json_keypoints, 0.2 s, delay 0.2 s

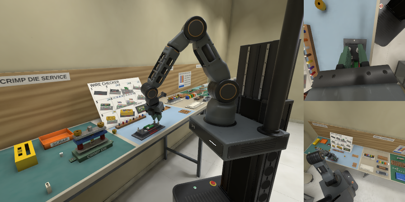R 361 -143 66, -28 -32 -90, -73 68 -1, 22. Base. Camera 539 588 366, -19 -95 -26, -98 21 -3
{"arm": {"points": [394.8, -104.4, 174.9, 376.5, -157.3, 66.7, 345.8, -128.8, 66.0]}, "base": [0.0, 0.0, 0.000]}

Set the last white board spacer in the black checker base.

{"arm": {"points": [399.7, -168.3, 210.5, 401.4, -212.3, 96.5, 361.8, -188.8, 96.1]}}
